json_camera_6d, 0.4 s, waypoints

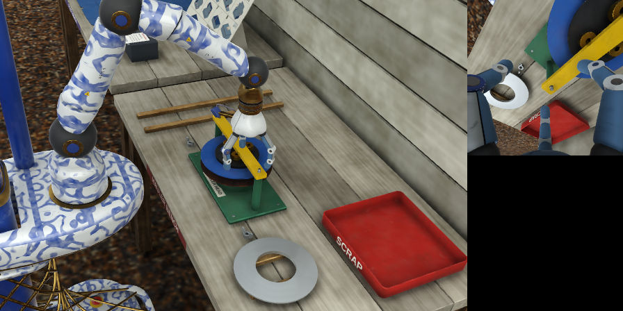R 32 4 1436, -6 79 60, 79 -33 51, 104, tips 0 -60 147, 52 30 146, -52 30 147. Base. Camera 1063, 6 -79 -61
{"arm": {"position": [0.032, 0.004, 1.436], "rotation": [-0.604, -0.509, 0.613, 0.795, -0.331, 0.508], "gripper": 0.104, "thumb": [0.000, -0.060, 0.147], "index": [0.052, 0.030, 0.146], "middle": [-0.052, 0.030, 0.147]}, "base": [0.000, 0.000, 0.000]}

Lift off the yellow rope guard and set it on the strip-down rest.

{"arm": {"position": [0.010, -0.065, 1.538], "rotation": [-0.405, -0.577, 0.710, 0.912, -0.201, 0.357], "gripper": 0.104, "thumb": [0.000, -0.060, 0.147], "index": [0.052, 0.030, 0.146], "middle": [-0.052, 0.030, 0.147]}, "base": [0.000, 0.000, 0.000]}
